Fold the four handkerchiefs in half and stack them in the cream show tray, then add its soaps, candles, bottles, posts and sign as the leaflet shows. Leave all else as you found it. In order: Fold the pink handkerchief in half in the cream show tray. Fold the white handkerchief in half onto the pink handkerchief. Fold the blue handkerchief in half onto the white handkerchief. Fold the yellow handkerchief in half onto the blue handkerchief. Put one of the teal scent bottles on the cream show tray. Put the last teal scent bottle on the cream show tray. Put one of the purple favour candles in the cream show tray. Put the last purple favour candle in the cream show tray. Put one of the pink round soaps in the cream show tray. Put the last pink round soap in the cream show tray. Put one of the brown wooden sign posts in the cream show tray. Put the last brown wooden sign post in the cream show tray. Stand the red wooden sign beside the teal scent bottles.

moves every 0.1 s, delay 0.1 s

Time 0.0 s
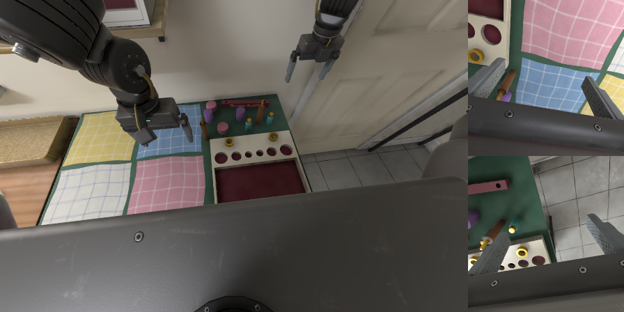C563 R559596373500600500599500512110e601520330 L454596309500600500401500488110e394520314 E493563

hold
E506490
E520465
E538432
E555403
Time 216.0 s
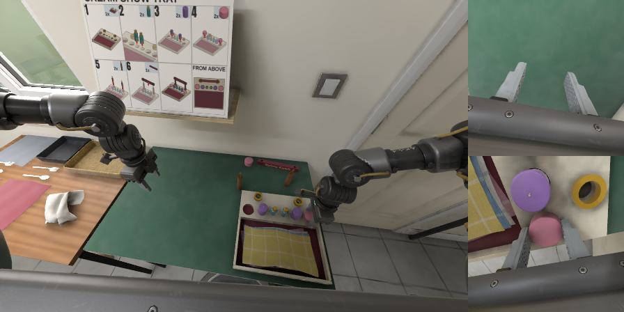C549 R574661311500600500515500599044e626559308 L423630331500600500515500599055e371538310 E503549

R500505500e500502501
Re499502501
hold
hold
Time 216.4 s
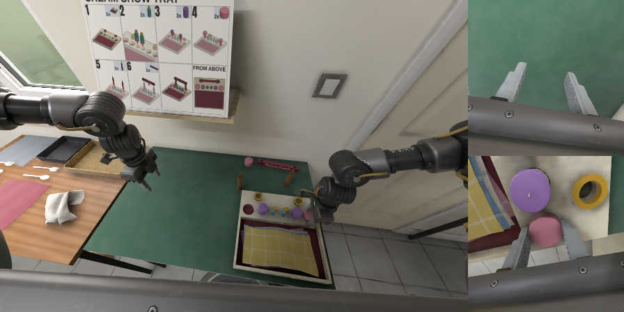C549 R575662312500600500515500599044e626559309 L423630331500600500515500599055e371538311 E503549

R500503500
R500501500500500500515
R500500500
hold
hold
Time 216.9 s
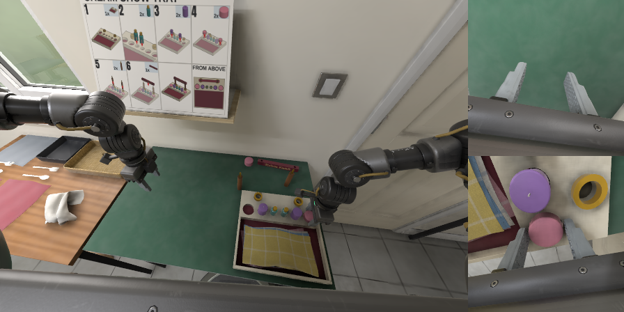C549 R574661311500600500515500599058e625558309 L423630331500600500515500599055e371538310 E503549

hold
hold
hold
R500492500
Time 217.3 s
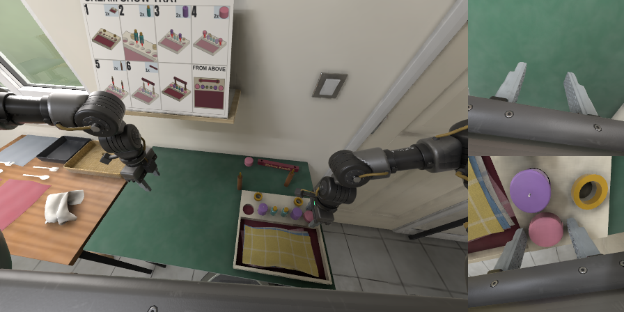C549 R574661311500600500515500599059e625558309 L423630331500600500515500599055e371538310 E503549

R500483500
R499477501
R498475503
R496475508
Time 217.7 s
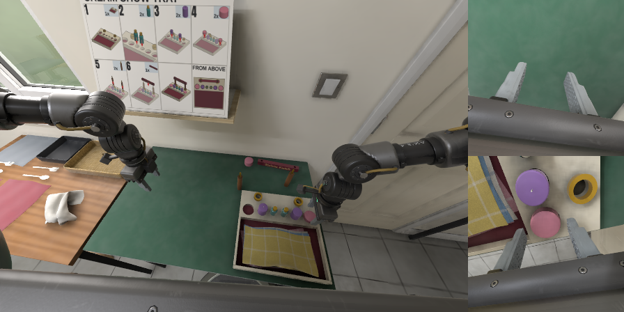C549 R574654312500600501515499599059e626554308 L423630331500600500515500599055e371538310 E503549

R493477513
R489482515500502501500e490482506
R485488515500504502500
R481491516500505502500
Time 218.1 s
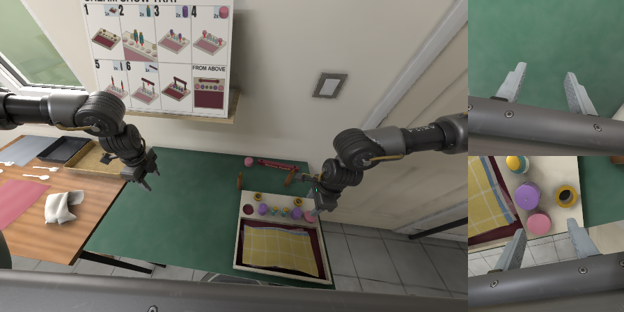C549 R570645318499600501518500598059e623545310 L423630331500600500515500599055e371538310 E503549

R476493517501505502500
R472494519501506502500
R470494520500506503500
R469495522501506503500
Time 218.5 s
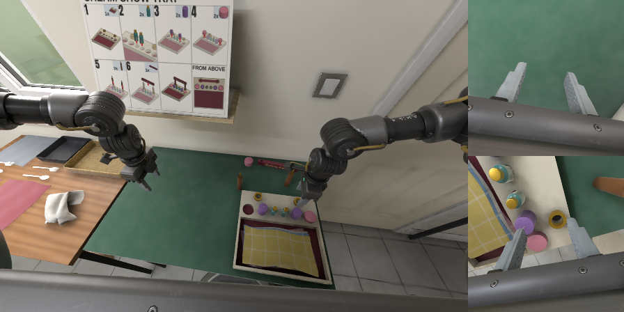C549 R558642326495600501526500597059e614543316 L423630331500600500515500599055e371538310 E503549

R470497522501506503500
R472498523501507503500
R477499524501508503500
R480499527502509503500e483500508
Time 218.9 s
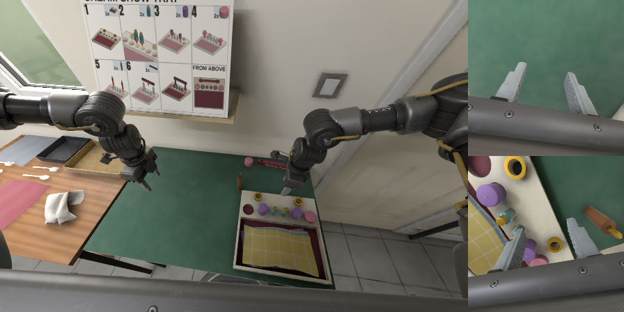C549 R546641336492600503536500593059e605544321 L423630331500600500515500599055e371538310 E503549

R483500528502510503500
R485500530502511503500
R485501531502511503500
R486501532502511503500
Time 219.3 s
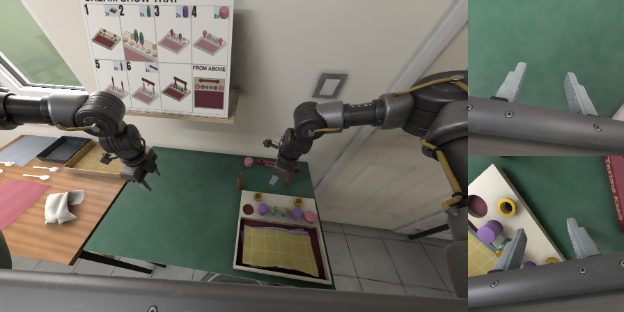C549 R540641347489599507549500587059e600545323 L423630331500600500515500599055e371538310 E503549

R487501531502510502500
R488501531502510502500
R487502529502510503500
R487502527503511503500e485505505
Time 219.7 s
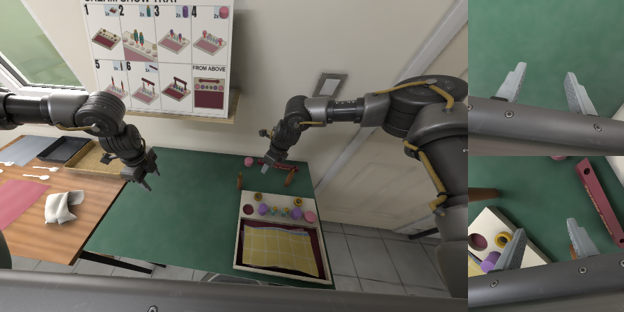C549 R534642362486598511563500578059e592549326 L423630331500600500515500599055e371538310 E503549

R487502526503511502500e483502505
R486503523502510502500
R486506521502510501500
R487509520502511501500
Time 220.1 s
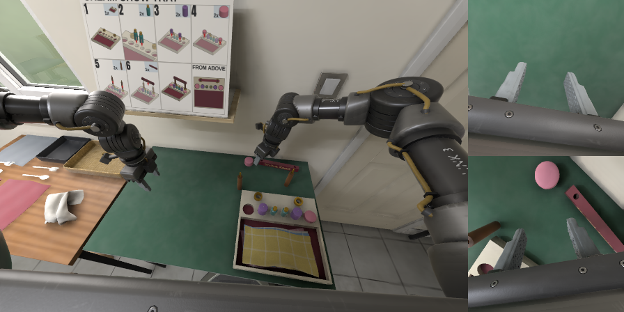C549 R528643371485598515573500568059e586550328 L423629331500600500515500599055e371538310 E503549

R488510519502510501500
R489511517502509501500
R489512516502509501500
R489512516501507501500
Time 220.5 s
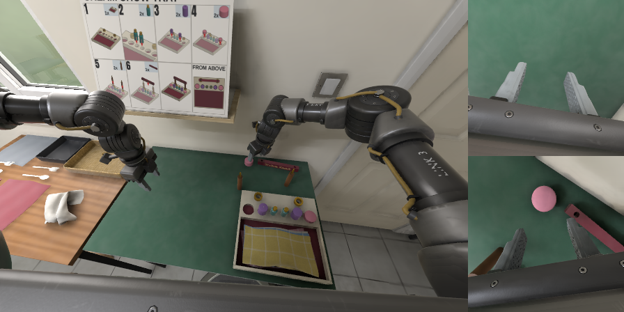C549 R523648379487597520583500555059e576556330 L423629331500600500515500599055e371538310 E503549

R490512515501505501500
R492512514
R493513512
R495508507
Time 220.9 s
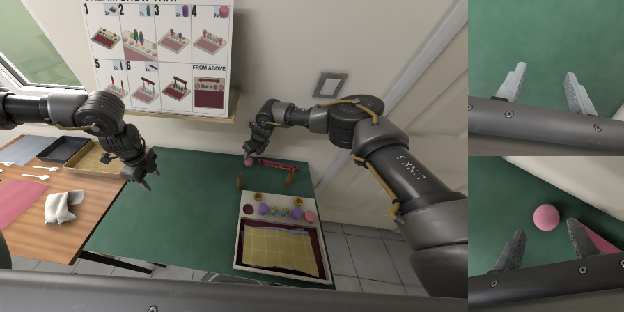C549 R519653385487597521586500552059e570560331 L423629331500600500515500599055e371538310 E503549

hold
hold
hold
hold
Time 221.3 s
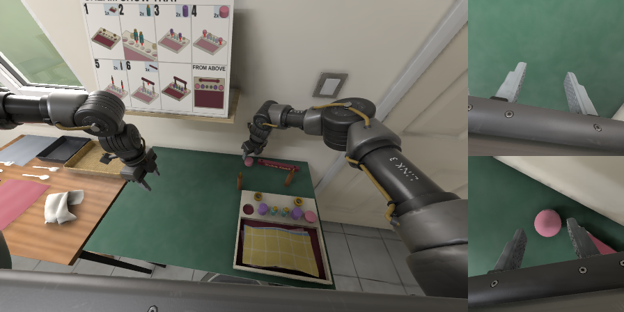C549 R518654386487597521586500552059e567562331 L423629331500600500515500599055e371538310 E503549

hold
R500503501
R500506502500501500500
R500509501
R500511501
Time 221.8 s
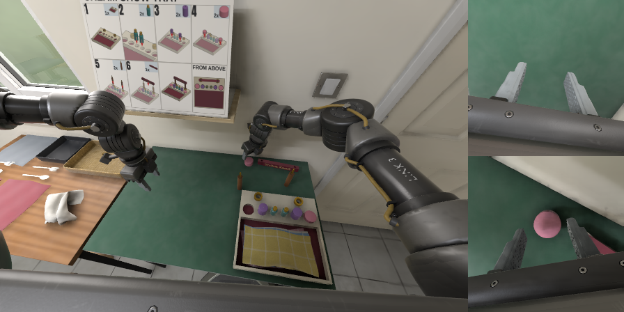C549 R518656387487597522586500551059e566564330 L423629331500600500515500599055e371538310 E503549

R501513501
R500514500
R500512500
R500512500500500499500
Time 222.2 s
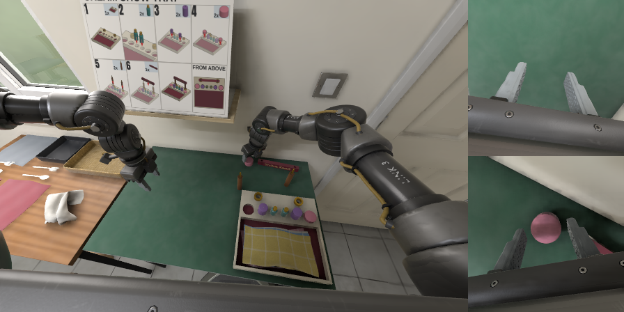C549 R518661387487597521586500551059e564568330 L423629331500600500515500599055e371538310 E503549

R500510500
R500508500500500500500
hold
hold
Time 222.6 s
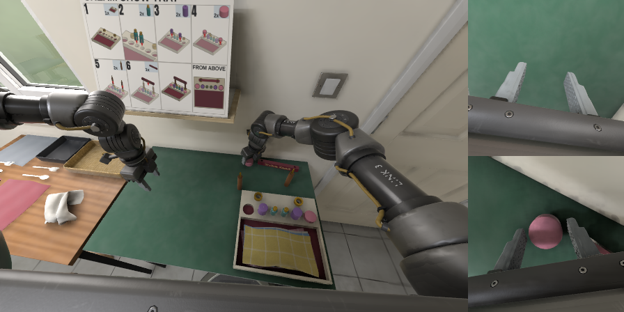C549 R518665387488597521586500551059e563571330 L423629331500600500515500599055e371538310 E503549

R500500500
hold
R500500500500500500460
R500500500500500500460
R500500500500500500460
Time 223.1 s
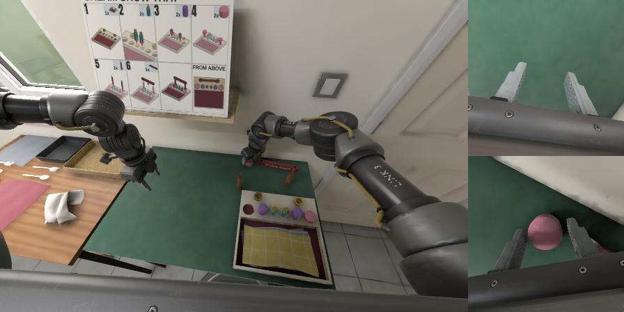C549 R518666387488597521586500551058e563571330 L423629331500600500515500599055e371538310 E503549

R500499500500500500460
R500499500500500500490
R500500500500500500490
R500500499500500500490
hold
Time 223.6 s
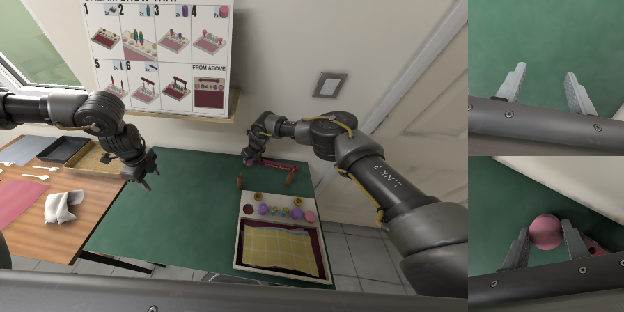C549 R518666387488597521586500551044e563571330 L423629331500600500515500599055e371538310 E503549

hold
hold
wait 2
R500494499
R499488498e502487502
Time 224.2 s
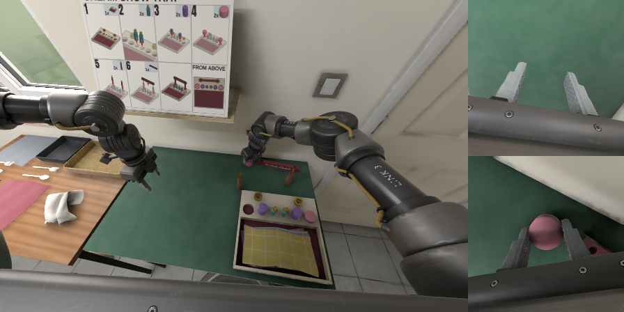C549 R518665387488597521586500551044e563570330 L423629331500600500515500599055e371538310 E503549

R499484497e504484502
R499483495
R500484492500498500500
R501485490500497500500
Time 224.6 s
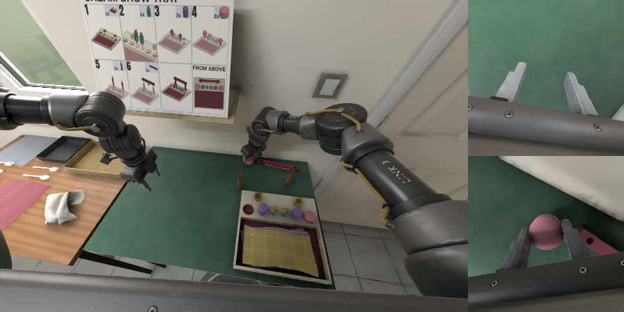C549 R518659385488597521586500551044e565566330 L423630331500600500515500599055e371538310 E503549

R503487486500496500500
R505487482499494500500
R508489478499493500500
R509491475500493500500
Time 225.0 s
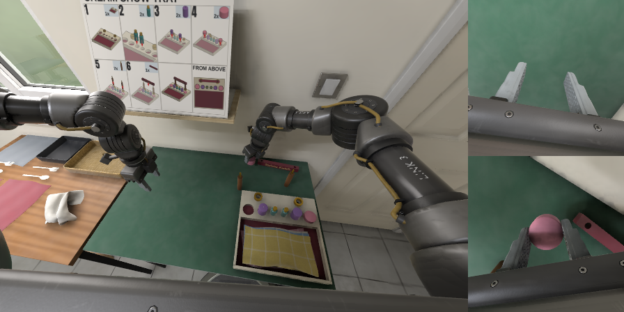C549 R520653377486597520581500558044e575560330 L423630331500600500515500599055e371538310 E503549

R509493475500492500500
R507494475499491500500
R506496474499489500500
R507497473500488500500e520493496
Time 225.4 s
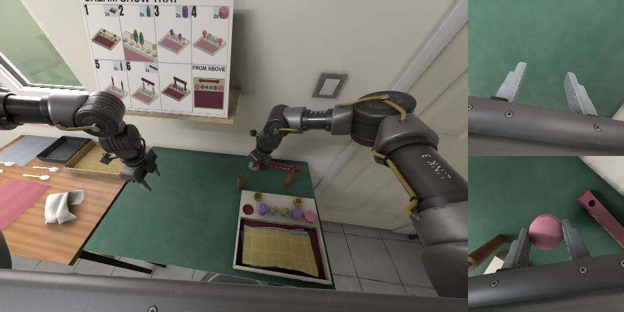C549 R523650366484597518573499569044e584557329 L423630331500600500515500599055e371538310 E503549

R507498473500487501500e520493495
R506498473499488501500e516495495
R505498473499488500500e513495496
R503499473500487500500
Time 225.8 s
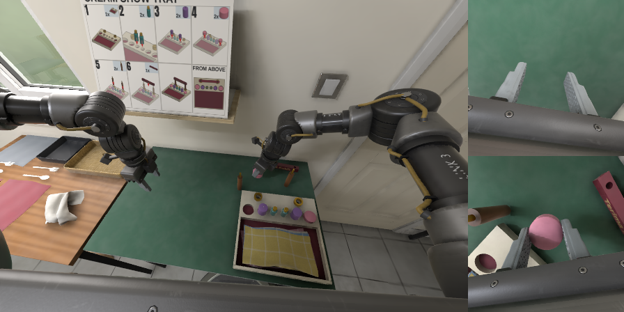C549 R526650355480597515559500581044e591554327 L423630331500600500515500599055e371538310 E503549

R500499473500487500500
R498499474500487500500
R495500475499487500500
R492500476499488500500
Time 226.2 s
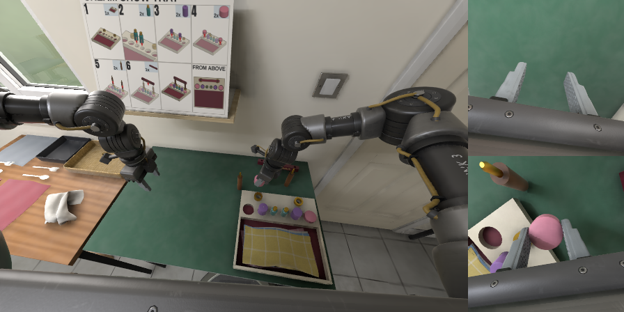C549 R525649344477597511542500591044e594554326 L423629331500600500515500599055e371538310 E503549

R489500478500488500500
R487500478500488500500
R486501478500489500500e487499504
R487501478500490500500
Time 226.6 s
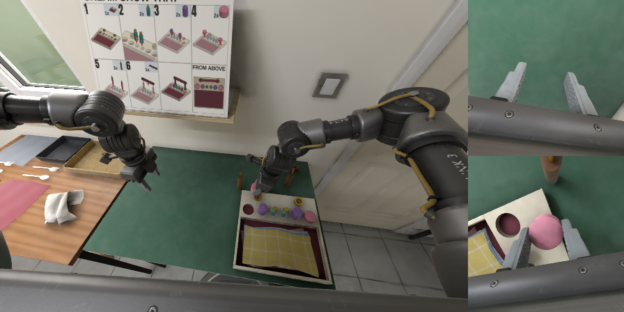C549 R521649335476597507527500596044e593554326 L423629331500600500515500599055e371538310 E503549

R488501478500492500500
R488503477500495500500
R489505478500497500500
R490507480500498500500
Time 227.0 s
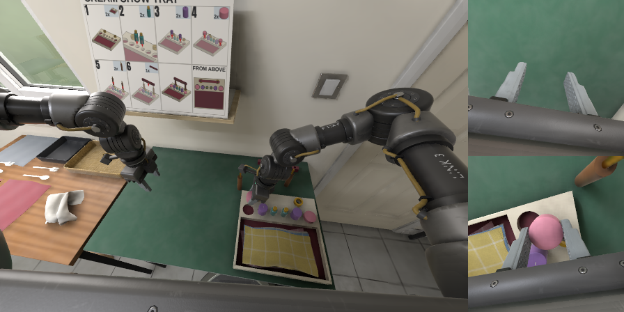C549 R515651325476597505517499599044e586556328 L423630331500600500515500599055e371538310 E503549

R493508485499499500500
R496510489
R499511493500499500500
R501512496
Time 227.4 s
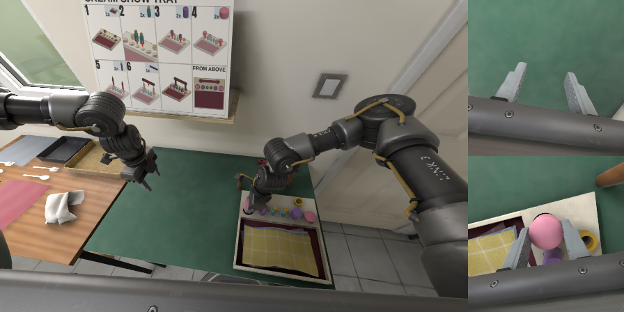C549 R513656319476597504515500599044e583560329 L423630331500600500515500599055e371538310 E503549

R501507499
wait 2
R501500500
R501501500
R501502500
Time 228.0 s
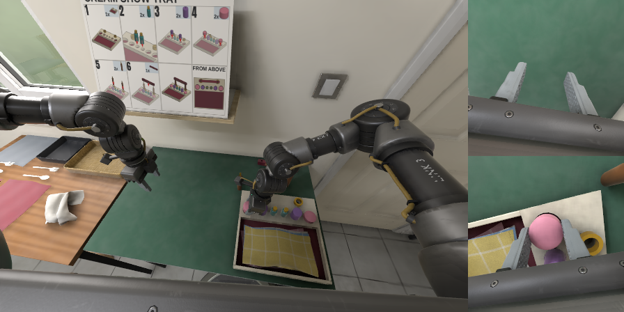C549 R513657319476597504515500599044e584562329 L423630331500600500515500599055e371538310 E503549

R500503500e498501500
R500504500e497501500
R500504500e498501500
R500504500
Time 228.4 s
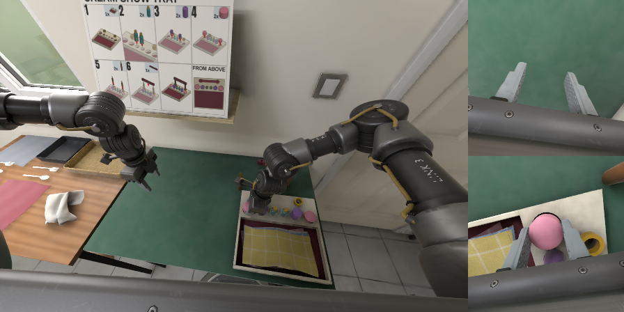C549 R513659319476597504515500599044e583562329 L423630331500600500515500599055e371538310 E503549

R500503500
hold
hold
R500500500
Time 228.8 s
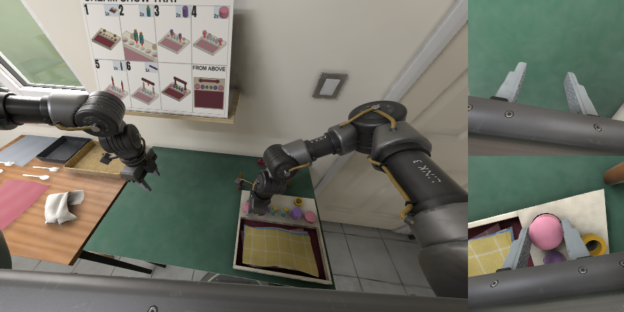C549 R513660319476597504515500599044e583563329 L423630331500600500515500599055e371538310 E503549

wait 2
R501502500
R500504500
R500505500
R500505499
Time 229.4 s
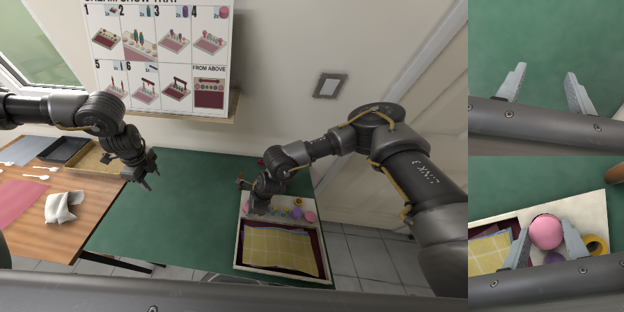C549 R513661320476597504515500599044e583564329 L423630331500600500515500599055e371538310 E503549

hold
R500504499
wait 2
R500502499
R500501499500501500515
hold
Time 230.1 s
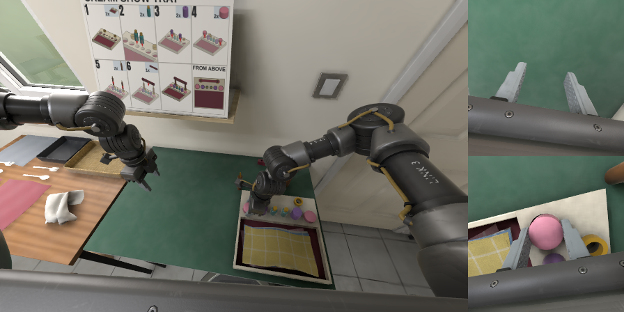C549 R513661320476597504515500599044e583565329 L423630331500600500515500599055e371538310 E503549

R500501499500500500500
hold
hold
hold
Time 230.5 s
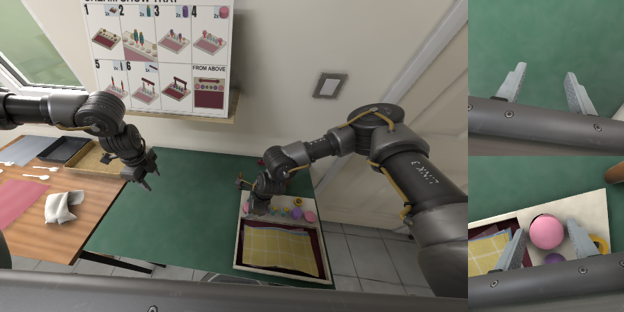C549 R513661319476597504516500599059e583565329 L423630331500600500515500599055e371538310 E503549

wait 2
R501495499
R502489499
R502485500
R502483501
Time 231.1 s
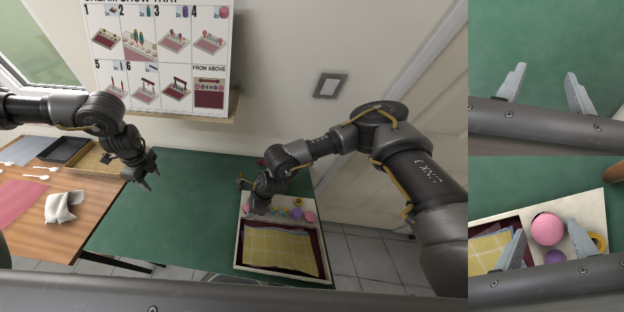C549 R514659319476597504516500599059e584563328 L423630331500600500515500599055e371538310 E503549

R501481504
R501480508500500500488
R502482512
R502486515
